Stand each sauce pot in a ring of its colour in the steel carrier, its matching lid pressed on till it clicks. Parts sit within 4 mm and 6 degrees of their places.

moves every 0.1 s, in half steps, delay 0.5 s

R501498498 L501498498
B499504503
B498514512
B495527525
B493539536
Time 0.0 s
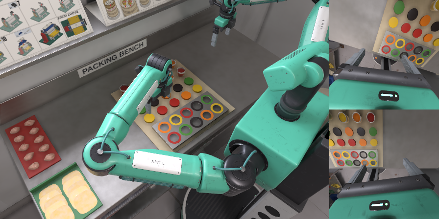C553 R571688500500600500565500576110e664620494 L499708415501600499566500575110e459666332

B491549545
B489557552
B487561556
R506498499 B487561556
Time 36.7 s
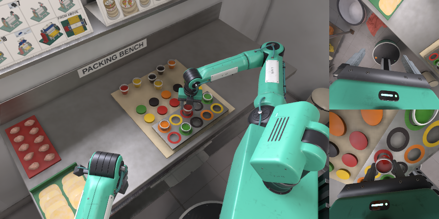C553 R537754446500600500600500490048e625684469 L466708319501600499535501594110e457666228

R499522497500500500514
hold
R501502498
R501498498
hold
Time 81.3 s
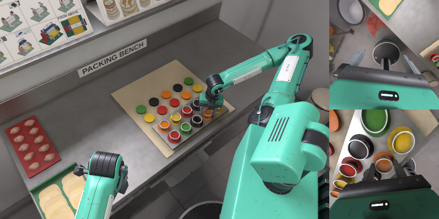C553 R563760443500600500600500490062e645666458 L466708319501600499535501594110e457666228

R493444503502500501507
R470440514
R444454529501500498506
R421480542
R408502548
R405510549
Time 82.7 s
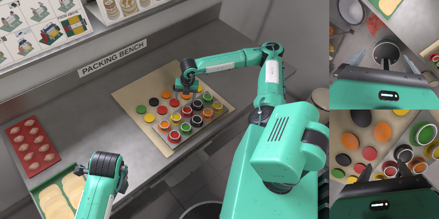C553 R531752461501600499599499490075e622686469 L466708319501600499535501594110e457666228

hold
hold
hold
hold
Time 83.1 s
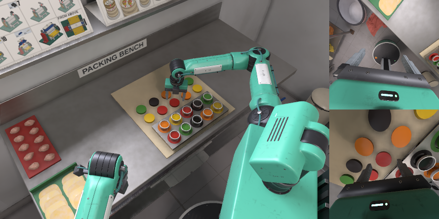C553 R521759466501600500599499490075e613694471 L466708319501600499535501594110e457666228

hold
R503498499
hold
hold
hold
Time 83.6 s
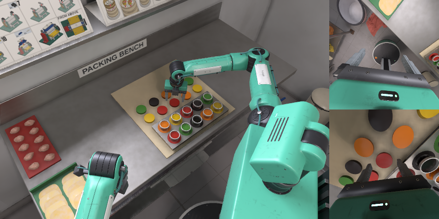C553 R521761466500600500599500490075e613694471 L466708319501600499535501594110e457666228

R502512497
R502528497
R501528498
R500518500
R501508498
hold
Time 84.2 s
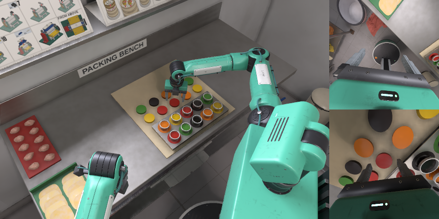C553 R522761466500600500599500490075e613694471 L466708319501600499535501594110e457666228

hold
R502498497500500500471
hold
hold
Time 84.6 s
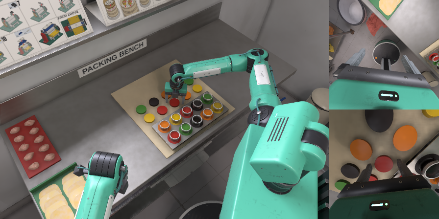C553 R522766466501600500599499490075e612695471 L466708319501600499535501594110e457666228

R499496497
R499492497
R503472495
R509448489499500502500
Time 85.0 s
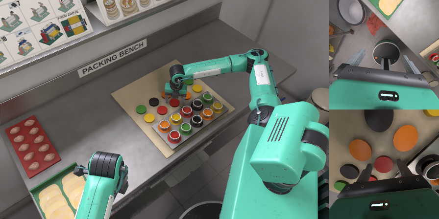C553 R522767466500600500599500490069e612695471 L466708319501600499535500594110e457666228

R522434473492500502500
R537432457486500500500
R547446440483500501500
R554464433483500501500
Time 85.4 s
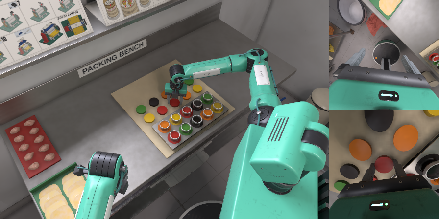C553 R522766466501600500599499490054e612695471 L466708319501600499535501594110e457666228

R550484439487500501500
R539496454
R522508473
R506514490
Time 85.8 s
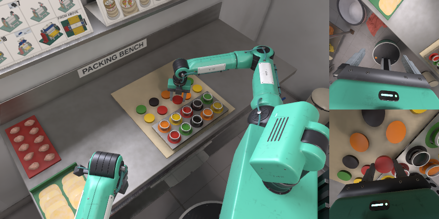C553 R526754461499600495599500490054e618690470 L466708319501600499535501594110e457666228

R502512497
R501506498
R501500498500500500500
hold
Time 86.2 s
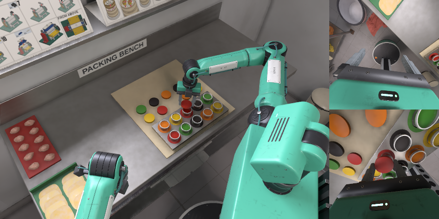C553 R535750449498599487600501490054e627682468 L466708319501600499535500594110e457666228

hold
hold
R501508498
R501516498
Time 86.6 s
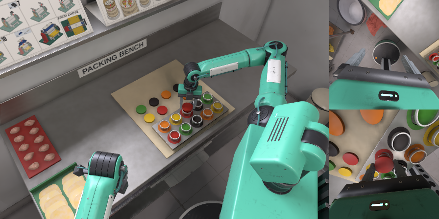C553 R536753448498599486599500490054e627682468 L466708319501600499535501594110e457666228

R501512491
R501504487503500499500
R501504491517500499500
R501508498527500498512
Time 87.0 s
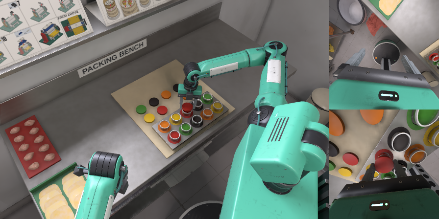C553 R536753448498599486599500490054e627682468 L466708319501600499535501594110e457666228

R500506500520500498500
hold
hold
R501498498502500501500
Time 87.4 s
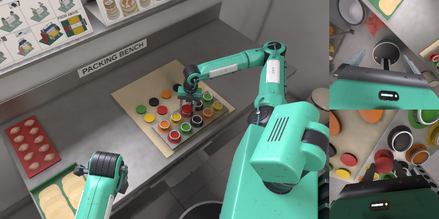C553 R536755447499599488599500490054e626683468 L466708319501600499535501594110e457666228

hold
R502494497
R502482497
R502472497
